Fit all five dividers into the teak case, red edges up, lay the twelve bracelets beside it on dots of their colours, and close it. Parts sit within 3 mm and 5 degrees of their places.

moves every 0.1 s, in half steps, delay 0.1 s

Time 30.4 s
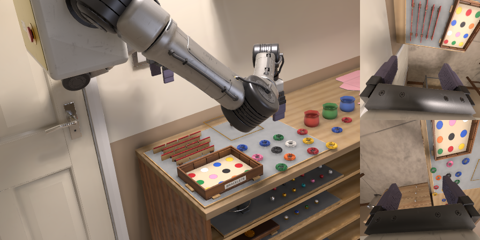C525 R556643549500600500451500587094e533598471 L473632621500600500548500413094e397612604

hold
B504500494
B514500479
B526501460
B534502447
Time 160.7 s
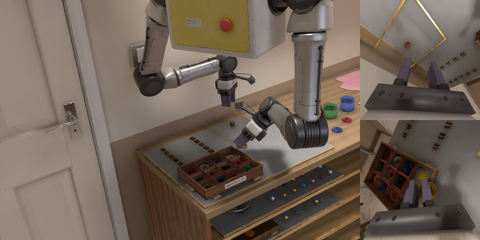C525 R534696599430571503529525592013e576644519 L535682662500600500456500410040e459636632

R458500495
R485500498499496501500
hold
R503500500500500500500
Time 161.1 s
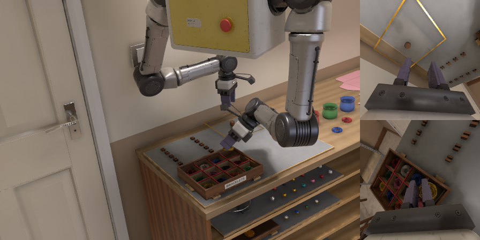C525 R523696598429570497523528593013e571644521 L535682661500600500456500410040e459636632

R503502500
R503520500
R506540500
R504542502500502500500
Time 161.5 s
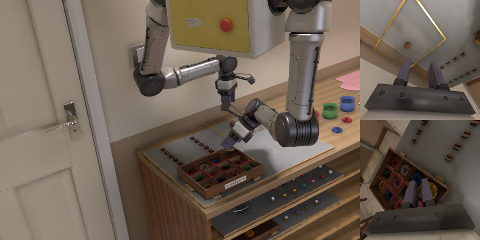C525 R524698598429570497523528593013e572644522 L535682661500600500456500410040e459636632

R501532501500502500510
R500518500500500500505
hold
hold
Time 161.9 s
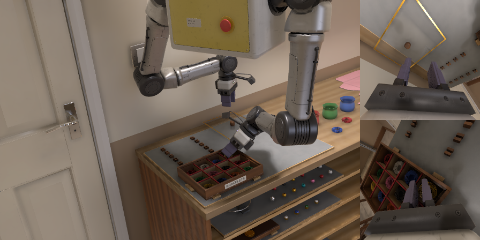C525 R524704598429570497524528593013e572644524 L535682661500600500456500410040e459636632

hold
hold
hold
hold
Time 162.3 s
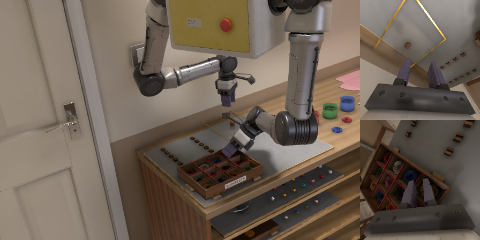C525 R524705598429570497524528593018e572644524 L535682662500600500456500410040e459636632

R500488503507500496500
R500480506516500494482
R501484507522500494500
R504498507526500493500
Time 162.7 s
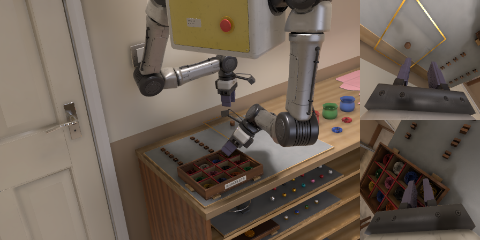C525 R524702599431572502524520595018e572644522 L535682662500600500456500410040e459636632

R504504510529500493500
R502506509527500494500
R503512506517500498500
R503518503
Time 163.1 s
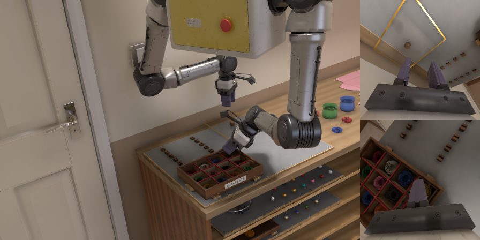C525 R525703601434573516525501597000e572644518 L535682661500600500456500410040e459636632

R501518501
R500512500
R499506499
R497502497
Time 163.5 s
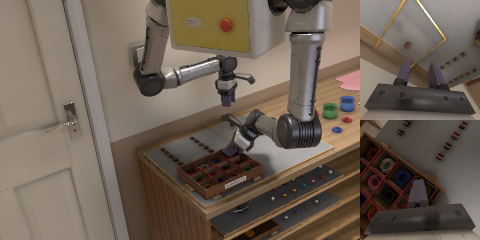C525 R525706601434573516525500597000e572644518 L535682662500600500456500410040e459636632

R496500496
R496500496
hold
hold
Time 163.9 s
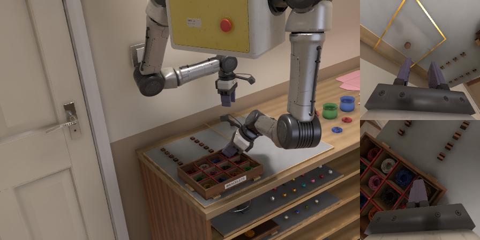C525 R524706600434573517525500597000e572644518 L535682662500600500456500410040e459636632

R500496500
R500490500500500500518
R501474499e508498490
R499462493e508496482
R493460471
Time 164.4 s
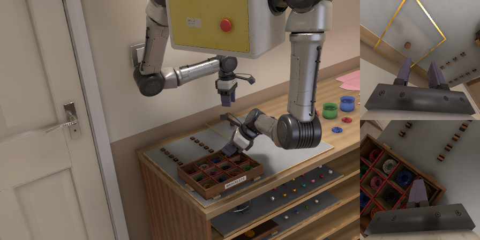C525 R524704600434573517525500597000e572643517 L535682662500600500456500410040e459636632

R487468453
R489482458
hold
hold
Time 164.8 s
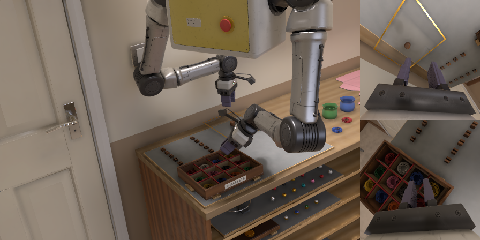C525 R523697593434573516525500597018e572642509 L535682661500600500456500410040e459635632

hold
R508470490 L500518508500486500503
R519440480501500501500 L501536518500474500500
R537428464501500504500 L502546523500468500500
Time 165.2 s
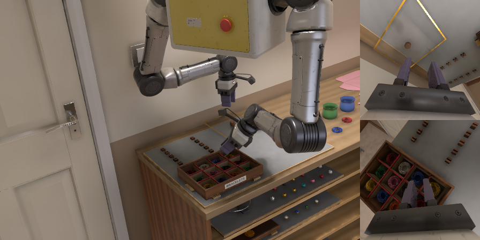C525 R523695593434573517525500597018e573641508 L535683662500600500459500409040e459636631

R552434450501500504500 L503546524500466500500
R561440442501500507500 L502546526500466500500
R565446438501500507500 L500544524501466499500
R567448437501500507500 L500544524501468499500
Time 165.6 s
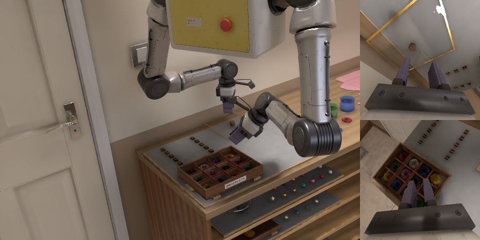C525 R533681583432571518525500597018e580638496 L535692667500600499481499402043e464638629

R565448438501500507500e570460434 L500540521500470500500
R565448438502500509500 L502526514500480500500
R565450438
R559454441503498506500
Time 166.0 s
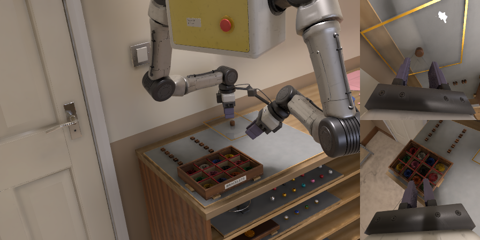C525 R546670571428567519525500597018e593630482 L535700671500600499501499400043e468640627

R549460450503498506500
R531476472501500504500
hold
R499500501
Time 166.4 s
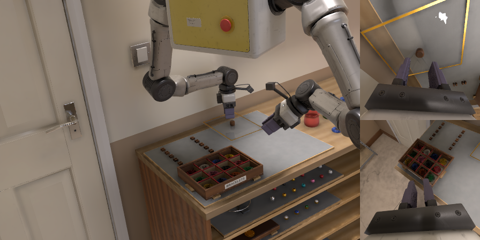C525 R556662561426565519525500597018e604620472 L535700671500600500502500400043e468640627

R499500501
L503504500
L511524503
L518546505
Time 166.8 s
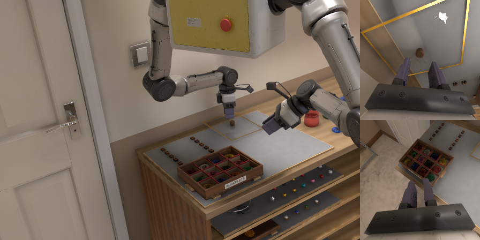C525 R556662561426564519525500597018e604620472 L535700671500600500502500400043e468640627

L517554504
L506546500501500501460
L499526501501500501460
L500512500500500500460
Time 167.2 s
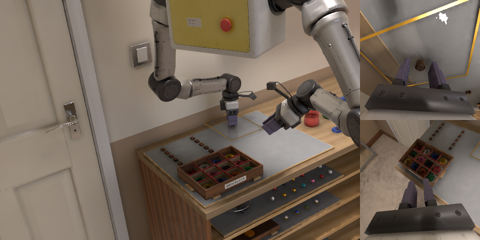C525 R556662561426564519525500597018e604620472 L538710672500600500502500400043e474641627

hold
L500500500500500500461
hold
hold
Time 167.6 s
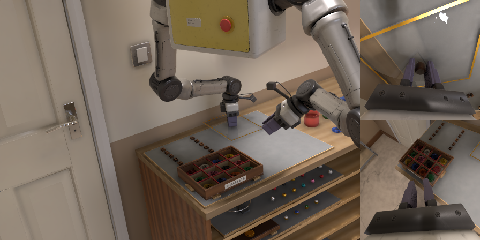C525 R556662561426564519525500597018e604620472 L538711672500600500502500400021e474641627

hold
hold
hold
L500462500
L499426493500502500500
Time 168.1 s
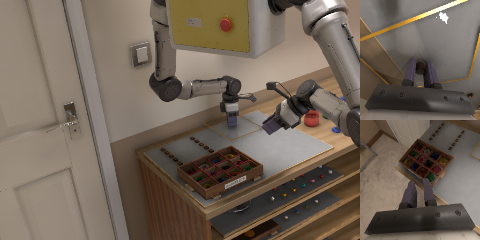C525 R556662561426564519525500597018e604620472 L538711672500600500502500400021e474641627

L493416471500514500500
L487432444500526500500e451494479
L484462420499536499500e449494471
L483488413499538499500
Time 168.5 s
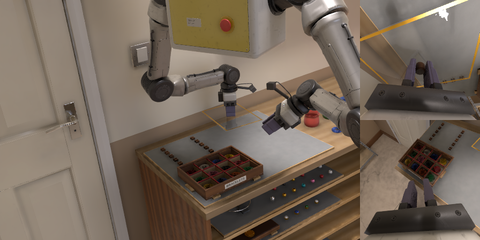C525 R556662561426564519525500597018e604620472 L536696665500600500489501401021e467640626

L482502411499540499500
L480502413499540499500
L480502413499540499500
L482502411499540499500
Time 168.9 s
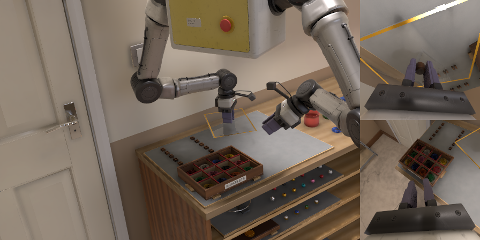C525 R556662561426564519525500597018e605620472 L532696646501600500462500408021e457638620

L482502411500540500500
L482502411499540501500
L481502414497540500500
L481502414499540499500e476490479
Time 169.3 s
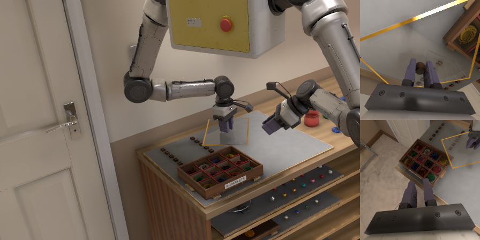C525 R556662561426564519525500597018e604620472 L528696628501600499437500422021e449635617

L480502413499540499500
L482502411499540499500
L483502413499540499500
L481502414499538501500
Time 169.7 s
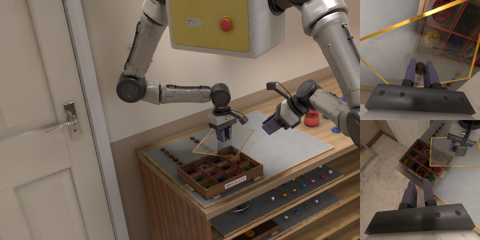C525 R556662561426564519525500597018e604620472 L524697610502600498417500444021e444633613

L480502413499538501500
L480502410497540500500
L482502411497540500500
L481502414497540500500
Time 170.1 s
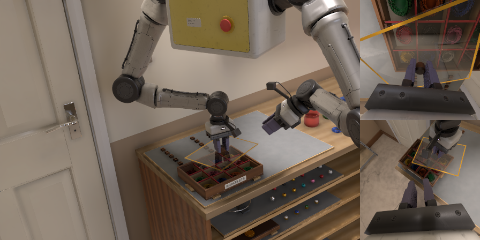C525 R556662561426564519525500597018e604620472 L520697592500600496405499470021e443632610

L484502420499536499500
L485500430500530500500
L491500457500518500500
hold
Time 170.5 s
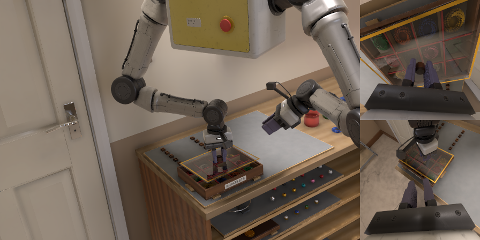C525 R556662561426564519525500597018e604620472 L517698576500600496400499493021e443632606

hold
L500498503
hold
L497500500500502500500
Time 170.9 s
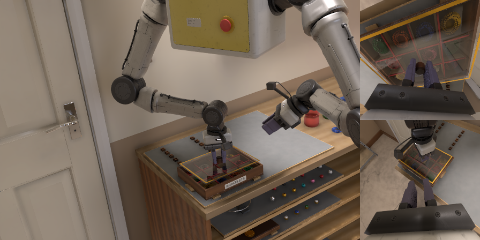C525 R556662561426564519525500597018e604620472 L517698576500600496400500494021e443632606

L497502503
L499512501
L500518500
L501514501
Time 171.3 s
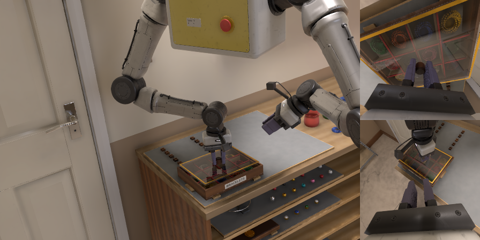C525 R556662561426564519525500597018e604620472 L517700576500600496400500495021e443632606

L503506506
L501500507
L501498507
L501500504503500500500
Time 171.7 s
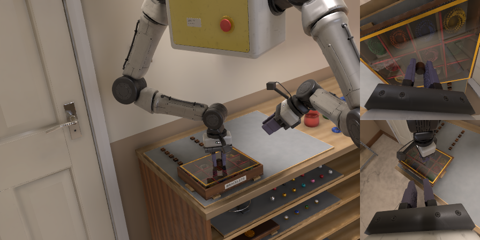C525 R556662561426564519525500597018e604620472 L517701577500600496400500495021e444633607

L500504503506500500500
L500508503506500500500
L500508500506500500500
L500508500
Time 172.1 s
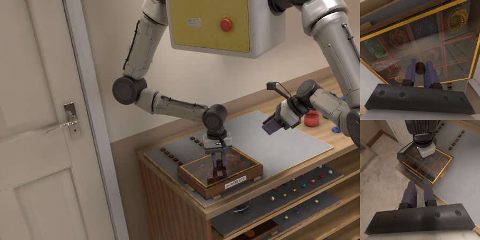C525 R556662561426564519525500597018e604620472 L517702577500600499400500495021e444633606

L499508499501500499515
hold
L499502499
hold
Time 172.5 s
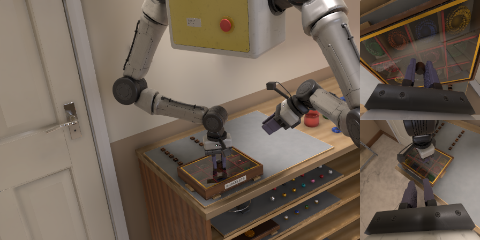C525 R556662561426564519525500597018e604620472 L517703577500600500400500495025e444633606

hold
hold
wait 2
L500472500500500500524
L500442500e485492495
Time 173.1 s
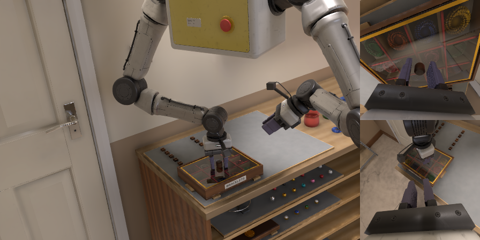C525 R556662561426564519525500597018e604620472 L517703576500600500400500495036e444633606

L495424507e479488498
L491422514
L488430522
L488444522
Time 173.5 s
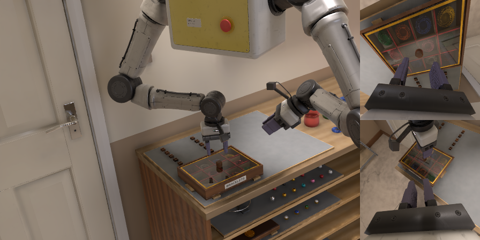C525 R556662561426564519525500597018e605620472 L516688578500600500400500495053e440631606

L492468515
hold
hold
hold
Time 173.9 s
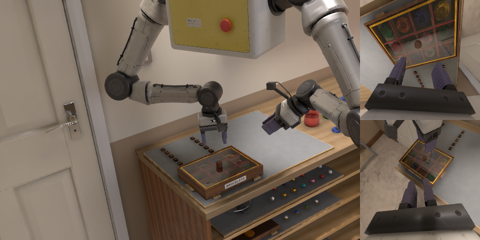C525 R556662561426564519525500597018e605620472 L514682581500600500400500495060e437629608

hold
hold
hold
hold
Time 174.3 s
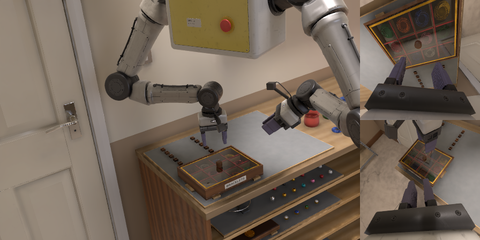C525 R556662561426564519525500597018e605620472 L514682581500600500400500495060e437629608

hold
hold
hold
hold
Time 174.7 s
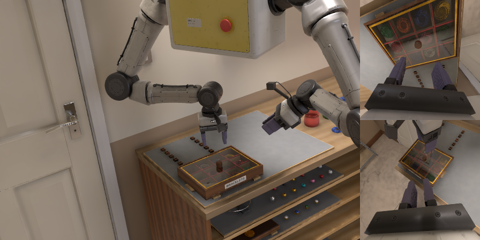C525 R556662561426564519525500597018e605620472 L514682581500600500400500495060e438629608

done
